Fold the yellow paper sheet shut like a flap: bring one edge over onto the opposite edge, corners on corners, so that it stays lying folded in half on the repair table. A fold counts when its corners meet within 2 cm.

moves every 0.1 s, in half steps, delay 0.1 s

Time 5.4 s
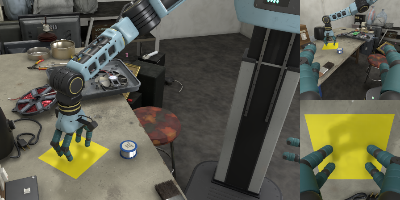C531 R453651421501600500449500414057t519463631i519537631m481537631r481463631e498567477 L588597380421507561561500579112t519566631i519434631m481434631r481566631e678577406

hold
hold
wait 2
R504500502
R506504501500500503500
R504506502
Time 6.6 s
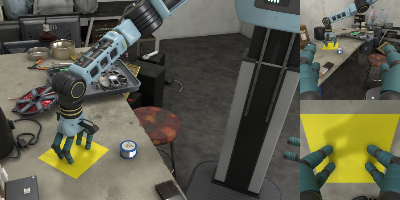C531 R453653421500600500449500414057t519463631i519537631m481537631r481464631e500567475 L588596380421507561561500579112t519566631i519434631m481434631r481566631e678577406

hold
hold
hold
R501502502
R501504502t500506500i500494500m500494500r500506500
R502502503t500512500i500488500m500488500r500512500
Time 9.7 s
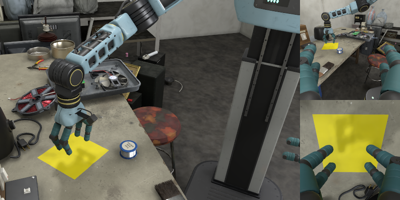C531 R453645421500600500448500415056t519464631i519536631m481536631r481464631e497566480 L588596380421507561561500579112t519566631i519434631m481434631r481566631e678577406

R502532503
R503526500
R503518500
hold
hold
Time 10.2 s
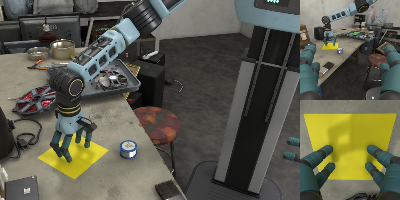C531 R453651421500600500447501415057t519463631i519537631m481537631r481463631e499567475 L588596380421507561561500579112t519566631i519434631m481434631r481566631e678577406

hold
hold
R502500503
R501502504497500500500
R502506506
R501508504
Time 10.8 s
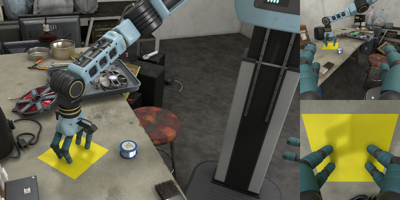C531 R453652421500600500447500415057t519463631i519537631m481537631r481463631e500567475 L588596380421507561561500579112t519566631i519434631m481434631r481566631e678577406

R502510503
R504510502
R504498502
Rm500501500
R501498502
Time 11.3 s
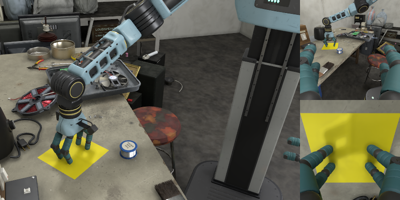C531 R453653422500600499447500415057t519463631i519537631m481537631r481463631e500567474 L588596380421507561561500579112t519566631i519434631m481434631r481566631e678577406

Rr500499500
hold
hold
R503500500t500504500i500494500m500494500r500506500
R504502502t500513498i500480496m500480496r500520496
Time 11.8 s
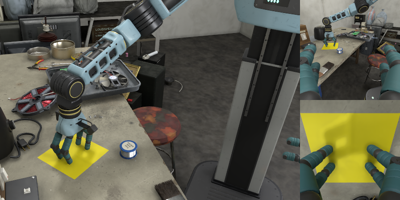C531 R453653421500600499447500415057t519463631i519537631m481537631r481463631e500567475 L588596380421507561561500579112t519566631i519434631m481434631r481566631e678577406

Rt500525494i500464489m500463489r500537489
R502502503t500533488i500454477m500453477r500547477
R501498502t500527489i500464481m500464481r500536481
R501494502t500515494i500481490m500480489r500520489
R501490502t500507499i500492498m500488496r500512496
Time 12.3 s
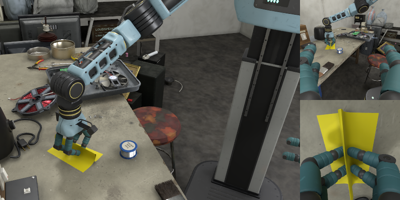C531 R453653421500600499447500415000t519489625i519503622m481507624r481493624e500567474 L588596380421507561561500579112t519566631i519434631m481434631r481566631e678577406

R502488503t500490507i500518510m500514508r500486508
R502484503t500488507i500522510m500517508r500483508
R502480503t500493504i500513507m500508505r500491505
R503478500t500507498i500491498m500489497r500510497
R503478500t500517493i500474489m500475489r500525489
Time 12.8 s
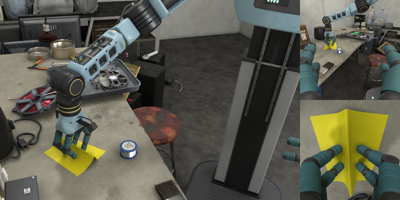C531 R453651422500600499447499415023t519480632i519519631m481518632r481481631e499567477 L588596380421507561561500579112t519566631i519434631m481434631r481566631e678577406

R501476502t500504500i500496500m500497500r500503500
R501474502t500505499i500493498m500493498r500506498
R504470502t500514494i500481489m500478488r500521489
R502466503t500525485i500466474m500464473r500535474
R501460502t500522487i500469477m500467476r500532477
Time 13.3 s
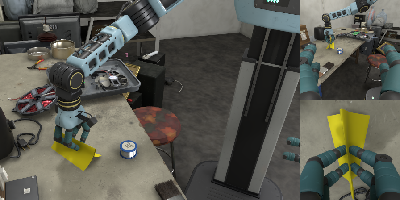C531 R453646421500600499447500415000t519490629i519506628m481507629r481492628e497567480 L588596380421507561561500579112t519566631i519434631m481434631r481566631e678577406

R501458502t500520489i500472481m500470479r500529481
R501468502t500519490i500474483m500472481r500527482
Rt500518490i500476484m500473482r500526483
Rt500517491i500477485m500474483r500525484
Ri500477486m500475484r500524486
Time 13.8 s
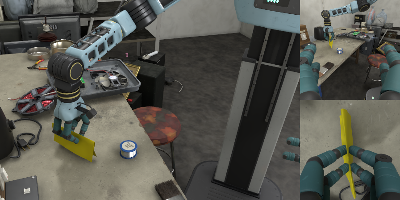C531 R453640422500600499447500415000t519490629i519505628m481507629r481493628e496565483 L588596380421507561561500579112t519566631i519434631m481434631r481566631e678577406

Rt500516492i500478486
Rm500475485
R503496500497500502500i500478487m500476485r500523486
R502496499489500509500i500479487
R500496497478502514500t500515493m500476486r500523487
R499496496469500519500i500479488r500522487
R496496495463500524500m500477486
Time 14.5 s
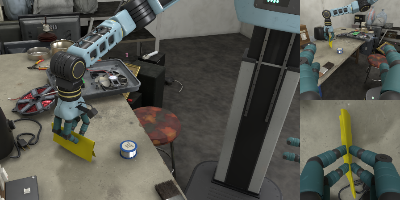C531 R453640421497600495447494415000t519490629i519505628m481507629r481493628e495566487 L588597380421507561561500579112t519566631i519434631m481434631r481566631e678577406

R498498494459500526500i500480488
R499502496457500526500m500477487r500522488
R502508496457500526500t500514493i500480489m500478487r500521488
R503514498458498524500i500481489
R504520502460498523500
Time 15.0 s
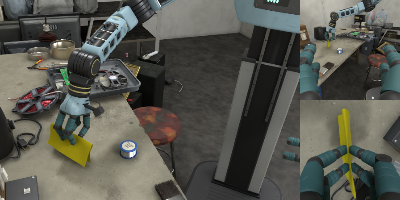C531 R451640419480593469451463421000t519490629i519505628m481507629r481493629e495566502 L588596380421507561561500579112t519566631i519434631m481434631r481566631e678577406

R505524504467500520500t500513494m500479488r500520489
R506528508475500514500
R507532510489500506500i500482490r500519490
R509534511502500499500
R509532511514500492500m500480488
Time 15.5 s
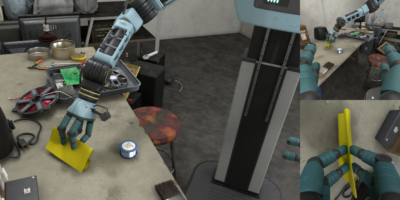C531 R452645419469581451457442431000t519490629i519506628m481507629r481493629e498568510 L588596380421507561561500579112t519566631i519434631m481434631r481566631e678577406

R504526509523500487500
R505520506531500481500m500480489
R502516503536500478500t500512494i500483490
R504510502536500478500
R503506500531500481500r500518490
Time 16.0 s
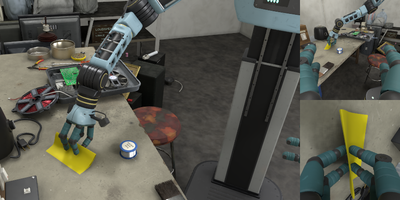C531 R453651421477590464452457423000t519490629i519505628m481507629r481493629e498570503 L588596380421507561561500579112t519566631i519434631m481434631r481566631e678577406

R503500500i500483491
R503492500502500499500
R501484502484500509500
R501478502471500517500t500512495e492484559
R501472502463500524500
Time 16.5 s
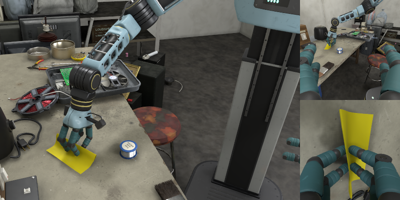C531 R453651421483595473450468420000t519490629i519505628m481507629r481493629e497570498 L588597380421507561561500579112t519566631i519434631m481434631r481566631e678577406

R502464499459500526500
R502462496461498522500
R501462494468498517500i500484491m500481490r500517491
R501470494477498513500t500511495m500482490
Ri500485492m500482491r500516492
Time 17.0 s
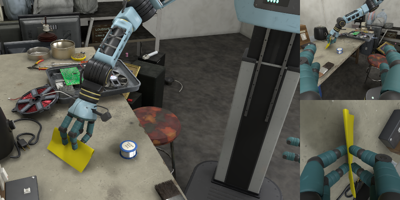C531 R452645420469582451457442431000t519491629i519506629m481507630r481493629e496566511 L588596380421507561561500579112t519566631i519434631m481434631r481566631e678577406

Rm500483491
Rt500510496i500486493r500515493
hold
Rm500484492
Rt500509496i500487493r500514493
R504506505i500487494m500485493r500513494
R505516506t500508497i500488494m500486493
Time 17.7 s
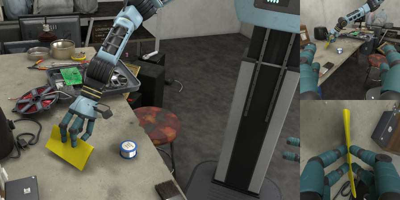C531 R452642420467578447459437434000t519491629i519506629m481507630r481493629e497566513 L588596380421507561561500579112t519566631i519434631m481434631r481566631e678577406

R506528511i500489495r500512494
R507534512m500487494r500512495
R507532510t500507497i500490495r500511495
R506526508i500490495m500488494
R501512502t500503499i500495498m500493497r500506498
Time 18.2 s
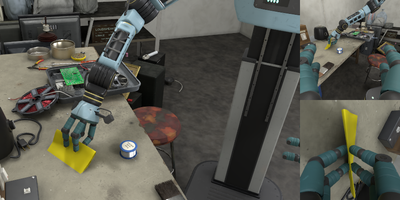C531 R453648421467578447459437434000t519491630i519506629m481507630r481493629e498568512 L588596380421507561561500579112t519566631i519434631m481434631r481566631e678577406

R498498494t500497500i500504500m500503499r500497500
R496490491t500485501i500518502m500517501r500483501
R496486491503500498500t500483501i500520502m500519501r500481501
R499488498t500487501i500516502r500484501
R506490508505500496500m500507501r500493501
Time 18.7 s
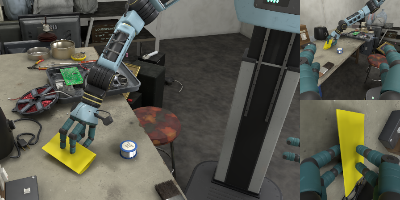C531 R452648420467578447459438433028t519477631i519521631m481521631r481479631e499569511 L588596380421507561561500579112t519566631i519434631m481434631r481566631e678577406

R514492522508500497500t500499500i500502500m500502500
R521488534509500496500
R527482542509500496500
R530476545506500495500
R525466539506500495500
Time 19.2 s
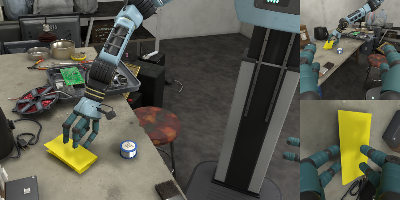C531 R455646425469582451457442430034t519475631i519525631m481525631r481475631e497565514 L588596380421507561561500579112t519566631i519434631m481434631r481566631e678577406

R520460530
R513462517505500496500
R509468508505500496500
hold
hold
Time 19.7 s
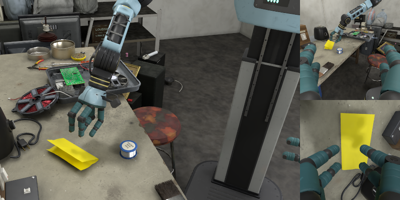C531 R458639430471584454455446429034t519475631i519525631m481525631r481475631e494557520 L588596380421507561561500579112t519566631i519434631m481434631r481566631e678577406

hold
hold
R488502501
R474506499500502500500
R459514499500504500500
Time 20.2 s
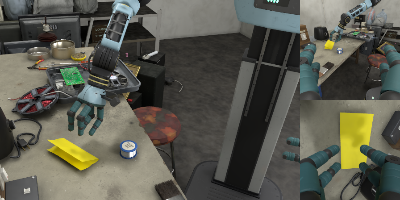C531 R457639430472585455455447428034t519475631i519525631m481525631r481475631e493556520 L588596380421507561561500579112t519566631i519434631m481434631r481566631e678577406

R446518499498506501500
R439522499498506501500
R440524501498506501500
R456528501
R476532501
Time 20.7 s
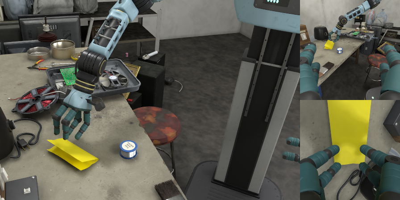C531 R447643430470584455453446430034t519475631i519525631m481525631r481475631e494560515 L588596380421507561561500579112t519566631i519434631m481434631r481566631e678577406

R493534500
R500532503
R502524503
R501510502
R503488500
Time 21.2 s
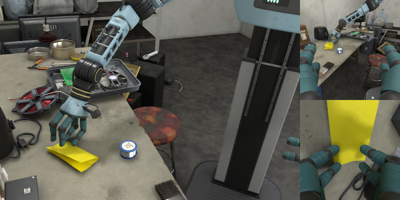C531 R444649430470584455452446431034t519475631i519525631m481525631r481475631e496565511 L588596380421507561561500579112t519566631i519434631m481434631r481566631e678577406

R504472499
R516470491
R529480483
R528506484
R520524490
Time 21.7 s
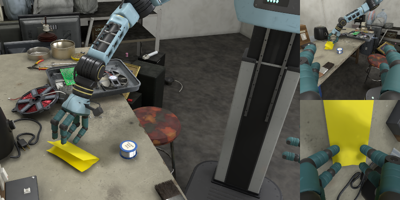C531 R447646428470584455452446431034t519475631i519525631m481525631r481475631e495564512 L588596380421507561561500579112t519566631i519434631m481434631r481566631e678577406

R509526496
hold
R503490500
R507472500
R523470487
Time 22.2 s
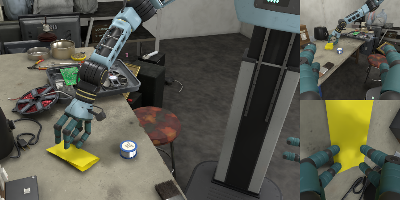C531 R448649427470584455452446431034t519475631i519525631m481525631r481475631e497566511 L588596380421507561561500579112t519566631i519434631m481434631r481566631e678577406

R542480473
R561490461
R566498457
R550512470
R529526483
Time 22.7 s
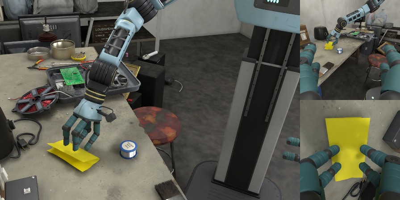C531 R457646421470584456452446431034t519475631i519525631m481525631r481475631e497567511 L588596380421507561561500579112t519566631i519434631m481434631r481566631e678577406

R512528496
R504516499
R501490502
R504472499
R516470491
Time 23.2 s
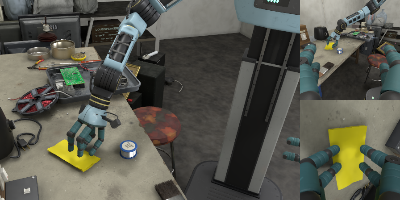C531 R459649419470584455452446431034t519475631i519525631m481525631r481475631e500571509 L588596380421507561561500579112t519566631i519434631m481434631r481566631e678577406

R529482483
R528506484
R520526490
R508528497
R503516500
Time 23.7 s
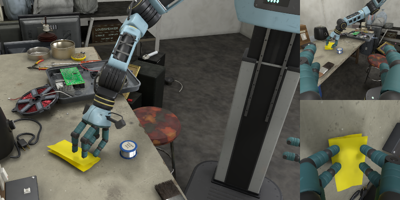C531 R463648417470584455452446431034t519475631i519525631m481525631r481475631e500572509 L588596380421507561561500579112t519566631i519434631m481434631r481566631e678577406

R501490502
R501472502
R500470500
hold
hold
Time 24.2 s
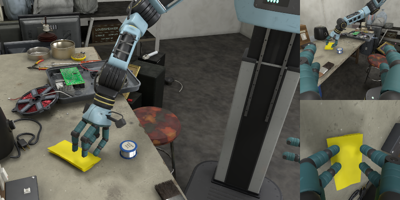C531 R463646416470584455452446431034t519475631i519525631m481525631r481475631e500571509 L588596380421507561561500579112t519566631i519434631m481434631r481566631e678577406

hold
hold
hold
hold
R506480508t500499500i500501500m500501500r500499500
R509460516t500494500i500507500m500506500r500493500
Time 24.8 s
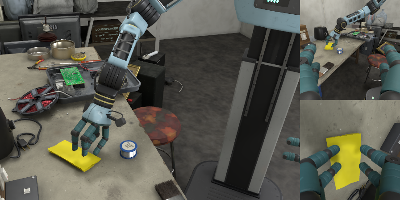C531 R463646417470584455452446431034t519475631i519525631m481525631r481475631e500571510 L588596380421507561561500579112t519566631i519434631m481434631r481566631e678577406

R516438528502500499500t500486500i500515500m500514500r500486500e475452537
R524426537503500498500t500495500i500506500m500506500r500494500e469436542
R530420545505500496500t500487500i500514500m500514500r500486500
R532420548506500498500t500495500i500505500m500506500r500494500
R530430543506500498500t500484500i500516500m500517500r500483500
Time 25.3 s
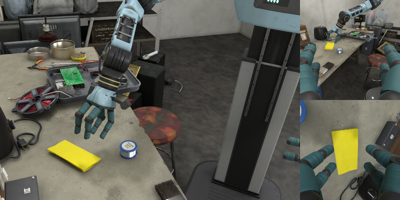C531 R467633423470585457452447430059t519462631i519537631m481537631r481463632e495561517 L588596380421507561561500579112t519566631i519434631m481434631r481566631e678577406

R526444533506500498500t500476500i500524500m500525500r500476500
R519466521505500496500i500525500m500525500r500475500
Rt500485500r500482499
Rt500493500i500509499m500508499
Rt500497500
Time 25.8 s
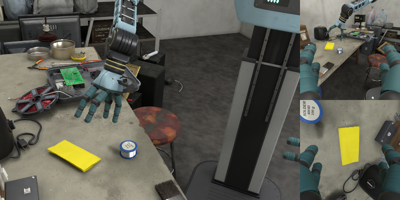C531 R471625428471587459451450429112t519436631i519564632m481565632r481435632e491548521 L588596380421507561561500579112t519566631i519434631m481434631r481566631e678577406

hold
hold
hold
hold
R501498502
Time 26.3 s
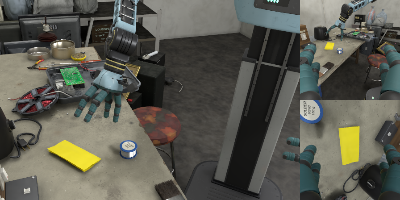C531 R471625428472587459451451428112t519434631i519566631m481566631r481434631e491548521 L588596380421507561561500579112t519566631i519434631m481434631r481566631e678577406

hold
hold
hold
hold
hold
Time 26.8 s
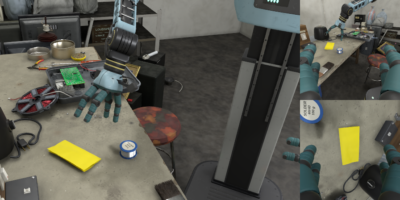C531 R471625428472587459451451428112t519434631i519566631m481566631r481434631e491548521 L588596380421507561561500579112t519566631i519434631m481434631r481566631e678577406

done
